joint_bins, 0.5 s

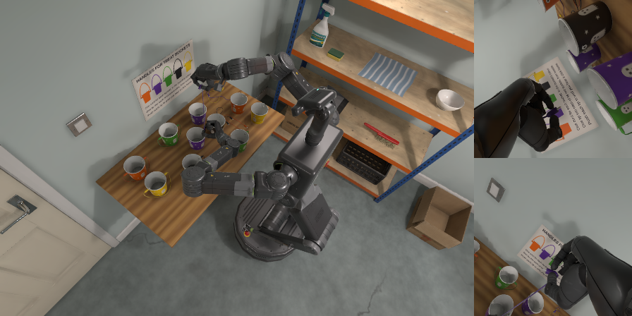R joints 122 -1 -71 72 63 -91 61, 506 115 1324, 31 5 -95, 94 17 31, 0, tips 17 35 107, 19 55 109, 6 46 62, -10 43 56, -22 41 51. L joints 92 38 -115 126 -12 -73 24, 521 103 1011, 91 37 -19, -37 93 0, 4, tips 17 -33 107, 18 -61 108, 6 -43 72, -10 -40 63, -22 -39 56. Torso joints 300. Base. Camera -79 730 2143, 26 -45 -85, -80 -60 7

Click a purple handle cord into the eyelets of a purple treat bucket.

128 128 128 128 128 128 128 0 128 128 128 128 128 128 128 128 128 128 128 128 128 128 128 128 128 128 129 128 127 128 10 128 128 128 128 128 128 128 128 128 128 128 129 128 129 130 128 128 128 128
